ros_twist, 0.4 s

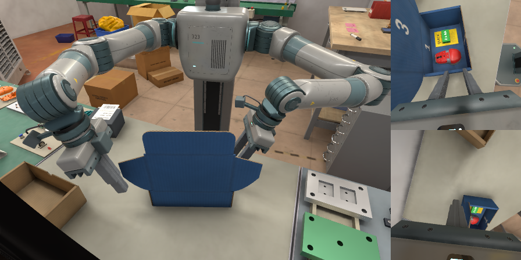R 797 -106 154, -5 27 -96, -98 -18 0, 0. L 600 157 89, 7 -38 -92, -98 -18 0, 44. Base. Camera 1077 146 595, -76 -17 -63, -21 98 -1

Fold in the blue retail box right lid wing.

right_twist: {linear: {x: -0.130, y: -0.016, z: 0.000}, angular: {x: 0.02, y: -0.17, z: -0.02}}
right_gripper: {position: 0.000}
left_twist: {linear: {x: 0.000, y: -0.001, z: 0.000}, angular: {x: 0.00, y: 0.00, z: 0.00}}
left_gripper: {position: 0.044}
cmd_vel: {linear: {x: 0.000, y: 0.000}, angular: {z: 0.000}}
